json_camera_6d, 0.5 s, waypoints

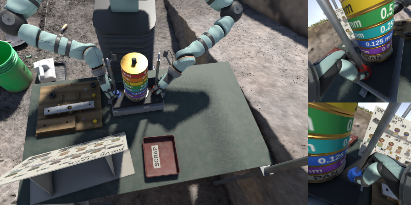R -182 -46 895, 37 41 83, 4 89 -45, 18, tips 6 25 103, 17 56 105, 4 55 104. L 11 -72 918, -41 26 87, 42 -80 43, 19, tips 18 -24 104, 21 -55 105, 3 -56 105. Base. Camera 1587, 4 -46 -89
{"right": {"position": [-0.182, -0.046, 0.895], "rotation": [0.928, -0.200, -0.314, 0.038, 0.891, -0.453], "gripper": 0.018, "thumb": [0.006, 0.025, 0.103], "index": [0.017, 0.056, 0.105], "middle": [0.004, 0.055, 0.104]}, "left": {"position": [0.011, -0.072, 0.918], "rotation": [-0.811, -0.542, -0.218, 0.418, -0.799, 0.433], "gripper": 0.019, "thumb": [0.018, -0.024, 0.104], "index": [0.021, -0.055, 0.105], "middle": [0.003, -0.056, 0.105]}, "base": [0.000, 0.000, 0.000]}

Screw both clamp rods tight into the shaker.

{"right": {"position": [-0.180, -0.046, 0.896], "rotation": [0.922, -0.067, -0.382, -0.128, 0.877, -0.463], "gripper": 0.001, "thumb": [0.022, 0.054, 0.089], "index": [0.017, 0.035, 0.096], "middle": [0.004, 0.049, 0.102]}, "left": {"position": [0.011, -0.073, 0.917], "rotation": [-0.735, -0.661, -0.149, 0.566, -0.720, 0.402], "gripper": 0.004, "thumb": [0.013, -0.056, 0.088], "index": [0.017, -0.034, 0.095], "middle": [0.005, -0.044, 0.100]}, "base": [0.000, 0.000, 0.000]}
